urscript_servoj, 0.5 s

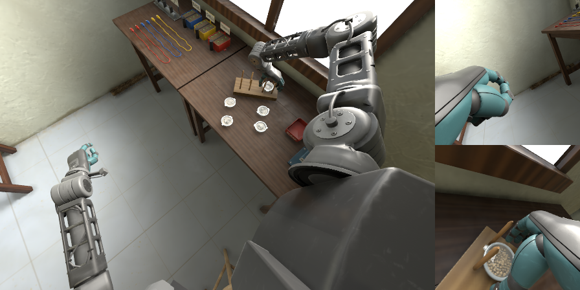R joints 41 89 -82 75 79 -81 150, 231 -738 62, 1 0 -100, -93 -36 -1, 79, tips 15 1 123, 21 91 126, 3 100 125, -13 109 120. L joints 46 13 -49 65 30 -37 19, 719 22 126, 25 -21 -95, -88 35 -31, 0, tips 33 -78 95, 29 -110 122, 6 -40 64, -10 -38 59. Torso joints 409. Base. Camera 186 -49 767, 17 -32 -93, -88 -47 0
servoj([0.7236, 1.5454, -1.4351, 1.3020, 1.3785, -1.4150, 2.6201]) # right
rq_move(45) # right
set_thumb([0.015, 0.001, 0.123]) # right
set_index([0.021, 0.091, 0.126]) # right
set_middle([0.003, 0.100, 0.125]) # right
set_ring([-0.013, 0.109, 0.120]) # right
servoj([0.7996, 0.2252, -0.8610, 1.1274, 0.5225, -0.6424, 0.3399]) # left
rq_move(255) # left
set_thumb([0.033, -0.078, 0.095]) # left
set_index([0.029, -0.110, 0.122]) # left
set_middle([0.006, -0.040, 0.064]) # left
set_ring([-0.010, -0.038, 0.059]) # left
set_torso([0.409])
set_base([0.000, 0.000, 0.0000])

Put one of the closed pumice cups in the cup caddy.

servoj([0.7630, 1.6914, -1.3631, 1.4749, 1.3625, -1.5201, 2.5995]) # right
rq_move(54) # right
set_thumb([0.015, 0.001, 0.124]) # right
set_index([0.021, 0.092, 0.126]) # right
set_middle([0.004, 0.093, 0.126]) # right
set_ring([-0.013, 0.112, 0.120]) # right
servoj([0.7991, 0.2258, -0.8610, 1.1282, 0.5220, -0.6427, 0.3403]) # left
set_thumb([0.032, -0.079, 0.095]) # left
set_index([0.029, -0.109, 0.122]) # left
